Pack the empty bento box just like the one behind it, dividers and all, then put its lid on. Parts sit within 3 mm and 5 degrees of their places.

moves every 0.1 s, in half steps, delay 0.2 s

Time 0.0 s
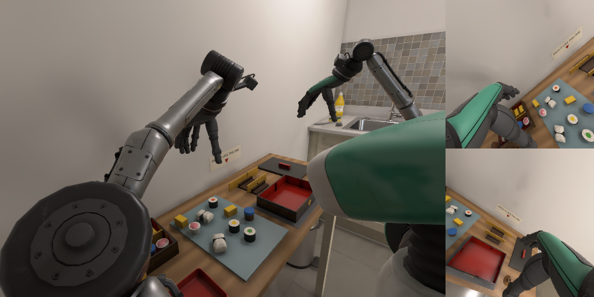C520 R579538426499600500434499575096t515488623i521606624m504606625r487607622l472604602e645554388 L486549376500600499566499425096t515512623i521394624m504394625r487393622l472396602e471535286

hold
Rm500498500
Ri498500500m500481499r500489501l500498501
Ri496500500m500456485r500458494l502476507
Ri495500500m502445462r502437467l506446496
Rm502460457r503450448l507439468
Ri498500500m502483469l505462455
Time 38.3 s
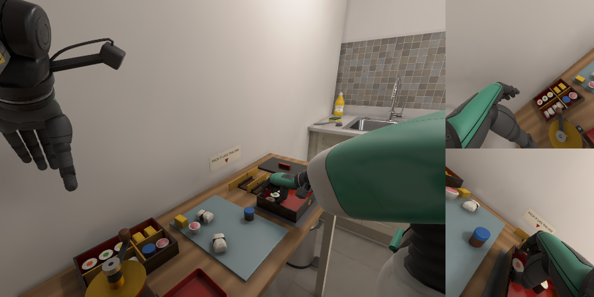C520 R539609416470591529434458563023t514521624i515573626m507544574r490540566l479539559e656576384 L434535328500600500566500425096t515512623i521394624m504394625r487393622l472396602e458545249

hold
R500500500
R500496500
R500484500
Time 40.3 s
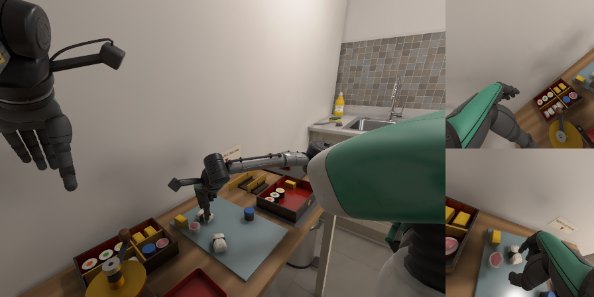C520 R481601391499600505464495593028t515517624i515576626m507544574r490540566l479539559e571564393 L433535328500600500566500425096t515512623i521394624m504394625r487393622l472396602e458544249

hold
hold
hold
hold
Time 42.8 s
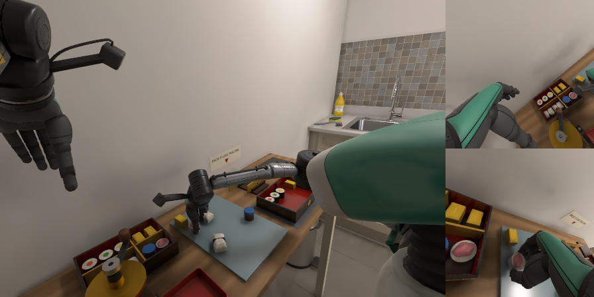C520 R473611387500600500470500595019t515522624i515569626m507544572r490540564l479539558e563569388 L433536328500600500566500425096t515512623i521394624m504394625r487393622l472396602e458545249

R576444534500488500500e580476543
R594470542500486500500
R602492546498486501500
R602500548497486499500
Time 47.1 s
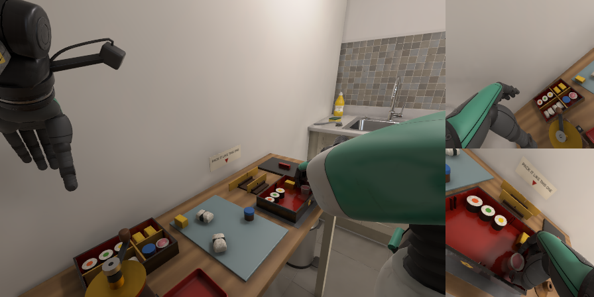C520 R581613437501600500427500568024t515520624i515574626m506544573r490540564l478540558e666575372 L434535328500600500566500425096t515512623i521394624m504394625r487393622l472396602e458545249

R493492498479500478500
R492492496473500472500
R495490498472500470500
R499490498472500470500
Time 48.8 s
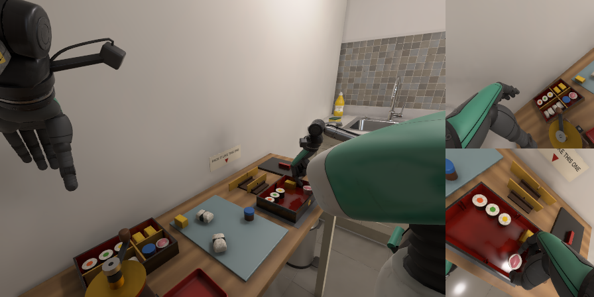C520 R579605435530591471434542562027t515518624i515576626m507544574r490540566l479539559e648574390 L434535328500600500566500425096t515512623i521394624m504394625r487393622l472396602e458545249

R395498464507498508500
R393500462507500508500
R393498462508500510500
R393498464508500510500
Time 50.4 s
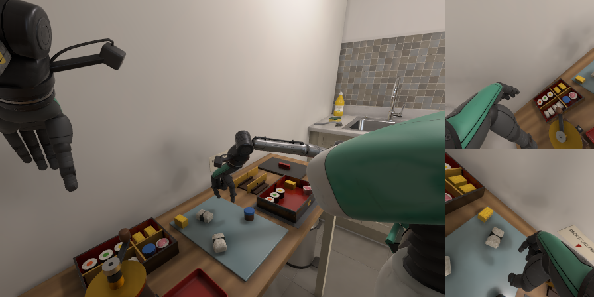C520 R496601408510599491426514566032t515514624i515579626m507544574r490540566l479539559e593568401 L434536328500600500566500425096t515512623i521394624m504394625r487393622l472396602e458545249

R394502466508498510500e414494461
R399506467508500510500e416492456
R415512471507500508500
R437520480506500506500
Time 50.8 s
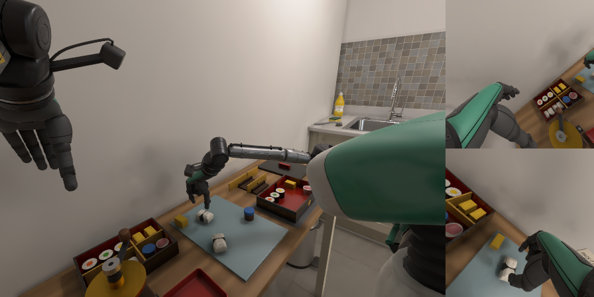C520 R477601402505600495425507565032t515514624i515579626m507544574r490540566l479539559e574567395 L434535328500600500566500425096t515512623i521394624m504394625r487393622l472396602e458545249

R467516491
R489506498
hold
hold
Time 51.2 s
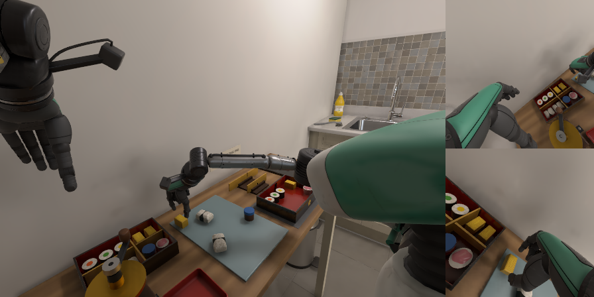C520 R460605396501600500424501565032t515514624i515579626m507544574r490540566l479539559e563568388 L433536328500600500566500425096t515512623i521394624m504394625r487393622l472396602e458545249

hold
hold
R503518501498498501500
R504534501
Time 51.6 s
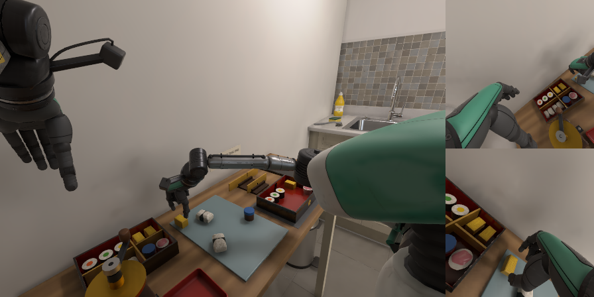C520 R460605396501600500425500566032t515514624i515579626m507544574r490540566l479539559e563568388 L434535328500600500566500425096t515512623i521394624m504394625r487393622l472396602e458545249

R504542501
R501532497501500502500
R499520498
hold
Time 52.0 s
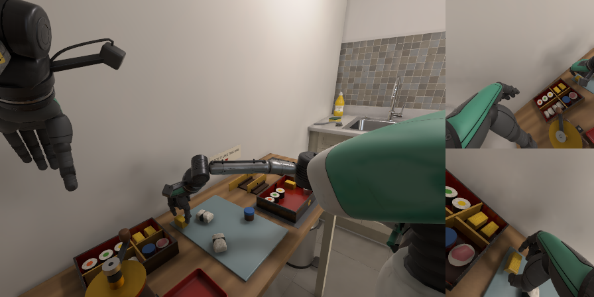C520 R460611397500600499424501565032t515514624i515579626m507544574r490540566l479539559e564570389 L434535328500600500566500425096t515512623i521394624m504394625r487393622l472396602e458545249

hold
hold
Rt500507500i500495500
hold
Rt500506500i500494500
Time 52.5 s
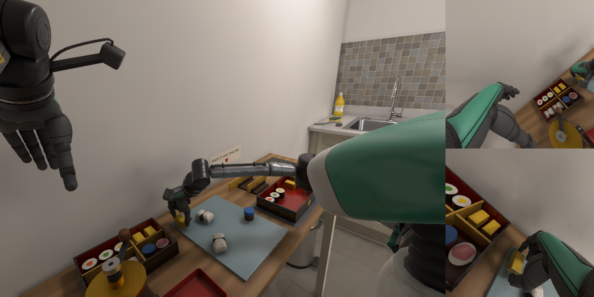C520 R460613396499600500424500565032t515514624i515579626m507544574r490540566l479539559e564572389 L434535328500600500566500425096t515512623i521394624m504394625r487393622l472396602e458545249

Rt500501500i500498500
Rt500503499i500495499m500500498r500500499l500500499
Rm500500497r500500497l500500498
R503482501t500505499m500500497l500500497
R505452502m500500497r500500497
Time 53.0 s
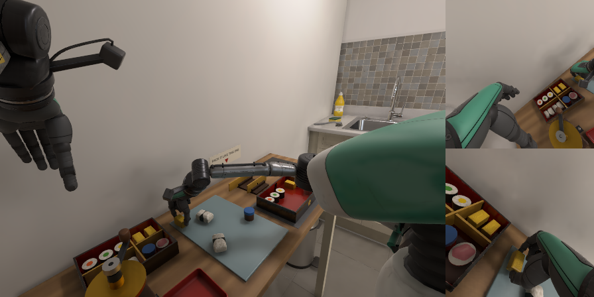C520 R460613396500600500424500565024t515520624i515574626m507544574r490540566l479539559e564572389 L434535328500600500566500425096t515512623i521394624m504394625r487393622l472396602e458545249

R523428511m500500497r499501498l500501498
R552424521e545464524
R580444533e569474539
R600470540e588486545
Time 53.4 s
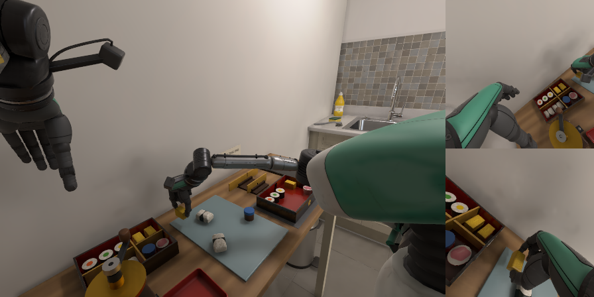C520 R462605397499600500424500565023t515521624i515573625m507544570r490540562l479539556e565569390 L433536328500600500566500425096t515512623i521394624m504394625r487393622l472396602e458544249

R607494544499502498500
R611498547
R610500545
R612500545
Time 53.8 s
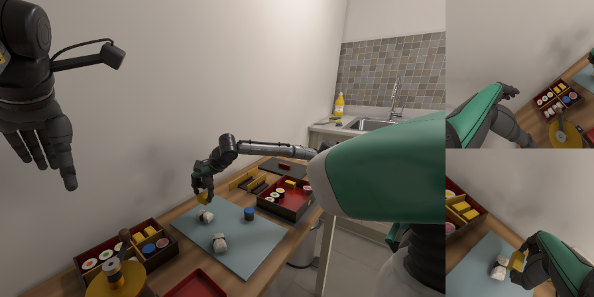C520 R483597406499600500425499566023t515521624i515573625m507544569r490541561l478540555e583566398 L434535328500600500566500425096t515512623i521394624m504394625r487393622l472396602e458545249

R609502543e606508511
R610500545497502499500e605506502
R610500545e602510495
R610500545e600510487
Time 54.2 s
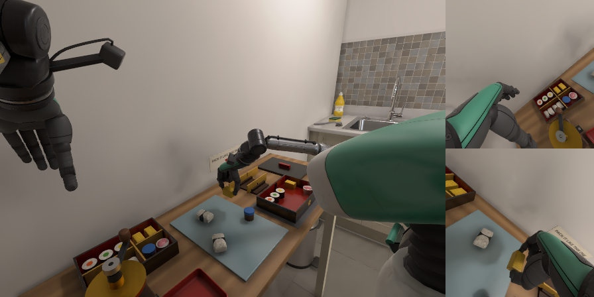C520 R505598415499600501425499566023t515521624i515573625m507544569r490541561l478540555e604568403 L434535328500600500566500425096t515512623i521394624m504394625r487393622l472396602e458545249

R609500543
R609498543
R607500544499502498500
R608498546
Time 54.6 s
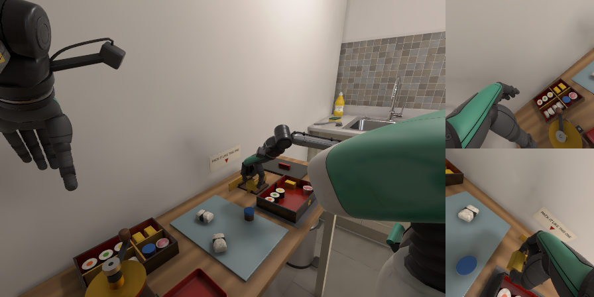C520 R527598424499600500425500566023t515521624i515573625m507544569r490541561l478540555e626570400 L434535328500600500566500425096t515512623i521394624m504394625r487393622l472396602e458544249

R608500546
R608500546
R598504541
R582510532500502500500
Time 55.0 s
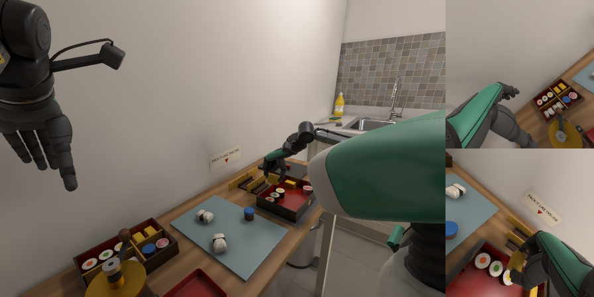C520 R549598433500600500426500567023t515521624i515573625m507544569r490541561l478540555e643573393 L434536328500600500566500425096t515512623i521394624m504394625r487393622l472396602e458544249

R554512521
R525506510
hold
hold
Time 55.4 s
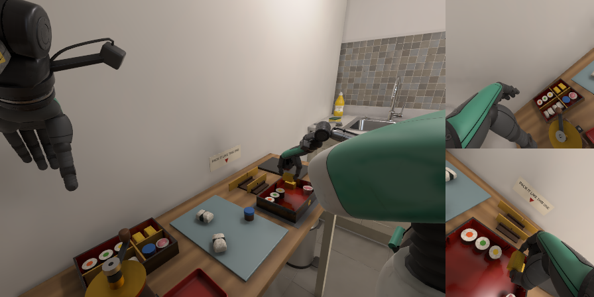C520 R564600439500600500426500568023t515521624i515573625m507544569r490541561l478540555e654574386 L434535328500600500566500425096t515512623i521394624m504394625r487393622l472396602e458544249

hold
R501528496499502498500
R500556494499504498500
R502568495500504500500
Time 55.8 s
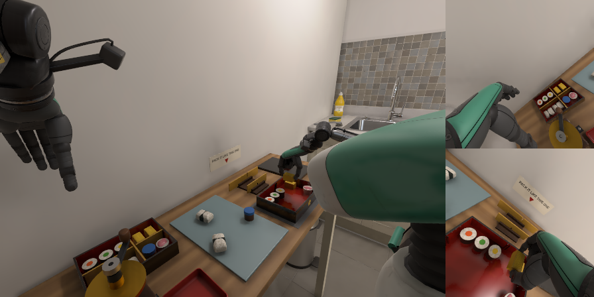C520 R564600440500600500427500568023t515521624i515573625m507544569r490541561l478540555e654574385 L434535328500600500566500425096t515512623i521394624m504394625r487393622l472396602e458544249

R501554497t500503500
R501530497t500501500i500499500
R499510498t500499500i500501500
Rt500499500i500502500
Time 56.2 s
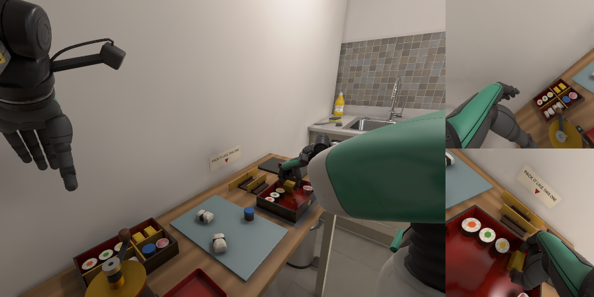C520 R564612439500600500428500569023t515520624i515573625m507544569r490541561l478540555e656575384 L434535328500600500566500425096t515512623i521394624m504394625r487393622l472396602e458544249

Rt500498500i500502500
hold
Ri500501500
Rt500499500m500500503r500500502l500500502
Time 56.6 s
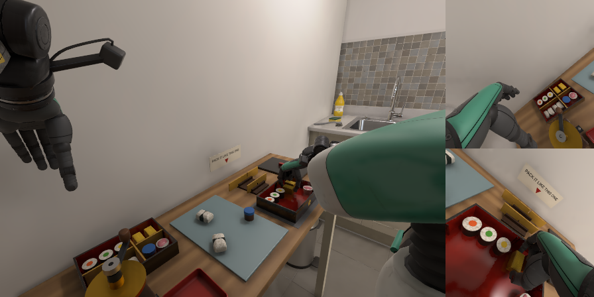C520 R564612439500600500428500569026t515518624i515576625m507544569r490541561l478540555e656575384 L434535328500600500566500425096t515512623i521394624m504394625r487393622l472396602e458544249

Rt500499500m500500504
Rm500500504r500500502
Rr500500502l500500501
Rm500500502r500500502l500500501
hold
R502498499503500501500
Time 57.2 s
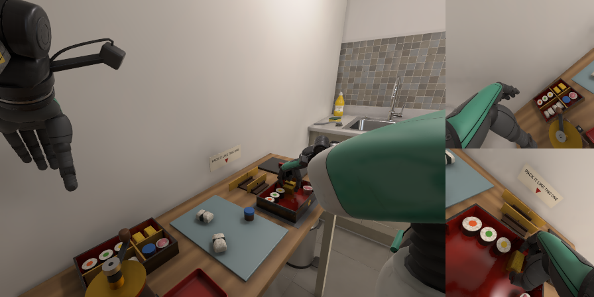C520 R564612439500600500428500569027t515518624i515576625m507544573r490541564l478540558e656575384 L434535328500600500566500425096t515512623i521394624m504394625r487393622l472396602e458544249

R502496499510500511500t500499500r500499501l501499501
R504492499521502522500
R502490499528502530500e544502456
R500488500531500531500e541506453
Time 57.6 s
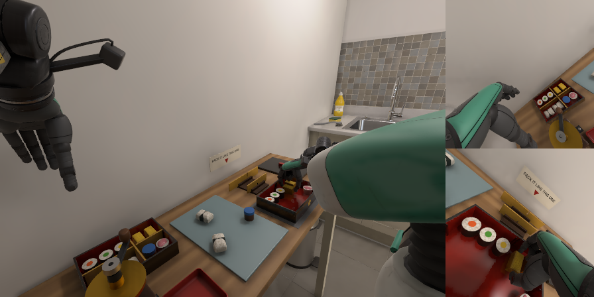C520 R564612439496600505428494569028t515517624i515576625m507544574r490540566l478540559e658575382 L433536328500600500566500425096t515512623i521394624m504394625r487393622l472396602e458544249

R499490503528500530500e534506458
R499492503525500527500e531504461
R501494502518500519500
R500496500
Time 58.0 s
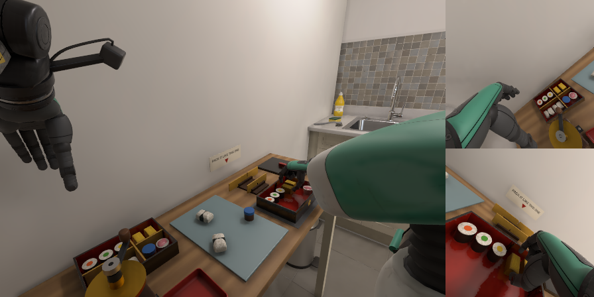C520 R563610440475594524433465566028t514517624i515576625m507544574r490540566l479539559e666576373 L434535328500600500566500425096t515512623i521394624m504394625r487393622l472396602e458545249

hold
hold
hold
hold
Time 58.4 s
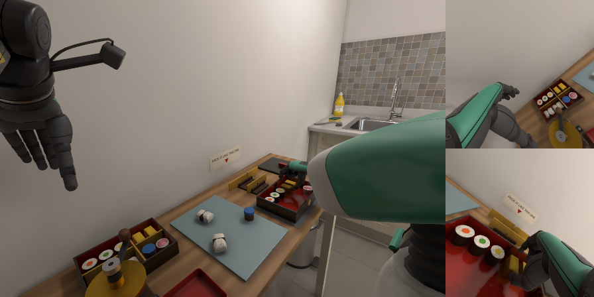C520 R563609440470591530435458563028t514517624i515576625m507544574r490540566l479539559e668576370 L434535328500600500566500425096t515512623i521394624m504394625r487393622l472396602e458545249

R497500492500498500500
R491500486
R490500491
R493500498
hold
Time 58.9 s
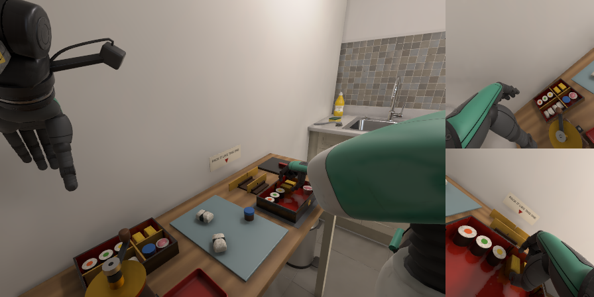C520 R562609439470591529435458563028t514517624i515576625m507544574r490540566l479539559e668576370 L434535328500600500566500425096t515512623i521394624m504394625r487393622l472396602e458545249

hold
R500498500
hold
R500496500
R500484500
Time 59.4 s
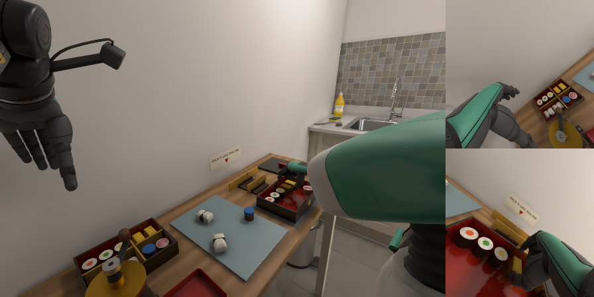C520 R561609439470591529435458563028t514517624i515576625m507544574r490540566l479539559e667576371 L434535328500600500566500425096t515512623i521394624m504394625r487393622l472396602e458545249

R497470497
R482460485497500497500
R463460469496498495500
R439472450490498489500
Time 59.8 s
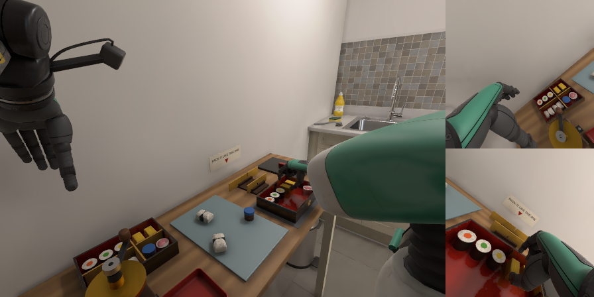C520 R561606439470591529435458563028t514517624i515576625m507544574r490540566l479539559e667576371 L434535328500600500566500425096t515512623i521394624m504394625r487393622l472396602e458545249

R423486434486498484500
R414496427482500481500
R411498426482500481500
R411498426482498481500
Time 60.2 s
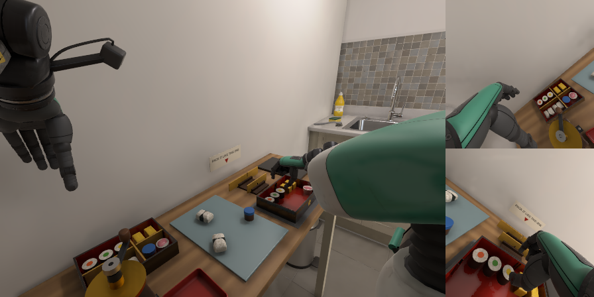C520 R550601429476594523431467565028t514517624i515576625m507544574r490540566l479539559e660575380 L434535328500600500566500425096t515512623i521394624m504394625r487393622l472396602e458545249

R413498425482498481500e388482566
R414502427482500481500e380478556
R417504428482500481500e382478545
R429514440486498484500
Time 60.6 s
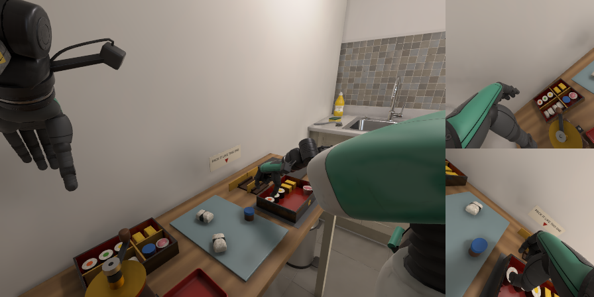C520 R533601414489599510428485567028t514517624i515576625m507544574r490540566l479539559e640573395 L434535328500600500566500425096t515512623i521394624m504394625r487393622l472396602e458545249

R450522456490498489500
R475520477
hold
hold
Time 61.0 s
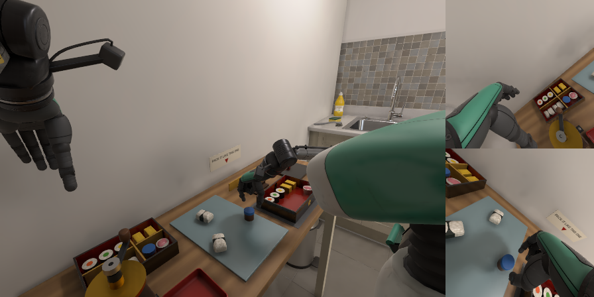C520 R520603402499600501426499568028t515517624i515576625m507544574r490540566l479539559e620571402 L433536328500600500566500425096t515512623i521394624m504394625r487393622l472396602e458545249

R502498499
hold
hold
R499512498
